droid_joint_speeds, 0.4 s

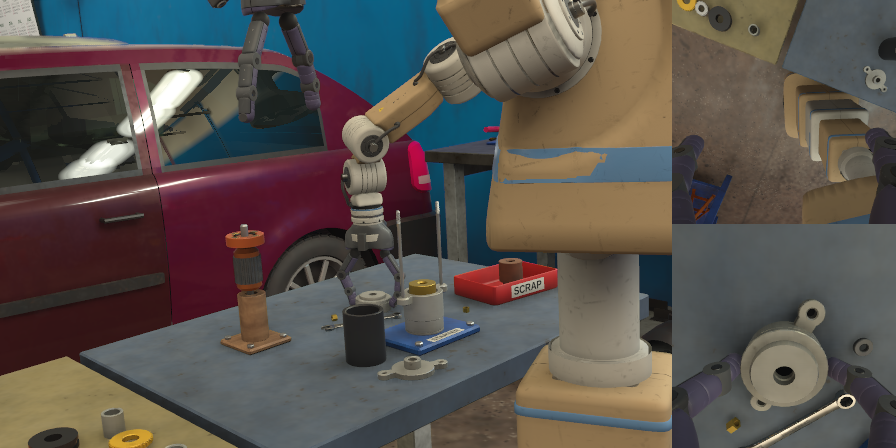R joints 86 25 -128 59 -52 15 -52, 466 -335 21, 0 0 -100, -100 -5 0, 63, tips 0 -40 146, 0 40 146. L joints 159 29 -122 116 -71 54 -101, 301 239 426, 0 0 -100, 0 -100 0, 126, tips 0 75 146, 0 -74 147. Torso joints 563. Base. Camera -159 1047 470, 44 -88 -19, -90 -43 -7

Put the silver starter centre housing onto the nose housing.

[0.00, 0.00, 0.00, 0.00, 0.00, 0.00, 0.00, 0.65, 0.000, 0.044, -0.009, 0.000, -0.061, -0.016, 0.00, 0.00, 0.00, 0.00, 0.00, 0.00, 0.00, 0.00, 0.000, 0.000, 0.000, 0.000, 0.000, 0.000, 0.000, 0.000, 0.000, 0.000]
